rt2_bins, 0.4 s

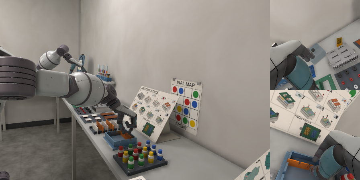R 771 -456 66, 5 2 -100, 95 -31 4, 3, tips 21 41 153, 24 74 154, 9 54 92. L 716 338 288, 0 0 -100, -100 0 0, 119, tips 22 14 152, 30 -130 154, 6 -130 154. Base. Camera 268 -1270 458, 55 82 -16, 84 -55 5

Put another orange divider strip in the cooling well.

0 127 180 141 126 122 131 250 128 128 128 128 128 128 128 128 128 128 128 128 128 128 128 0 128 128 128 128 128 128 128 128 128 128 128 128
